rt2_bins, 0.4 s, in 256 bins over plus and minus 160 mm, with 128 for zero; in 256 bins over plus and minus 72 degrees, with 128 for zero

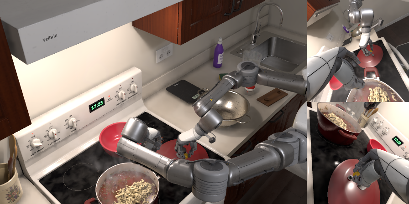R 498 284 90, 0 0 -100, 74 67 0, 10, tips 16 34 134, 25 58 134, 7 63 136, -11 47 60. L 515 486 245, 0 0 -100, -33 94 0, 56, tips 13 -15 134, 26 -87 135, 7 -87 135, -11 -43 71. Base. Camera -188 1194 1248, 56 -57 -60, -72 -69 -1

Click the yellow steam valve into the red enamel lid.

0 128 127 128 128 128 128 255 127 128 128 129 128 129 128 128 128 128 128 128 128 128 128 128 128 128 118 128 128 128 128 128 128 128 128 128 128 128 128 128 128 128
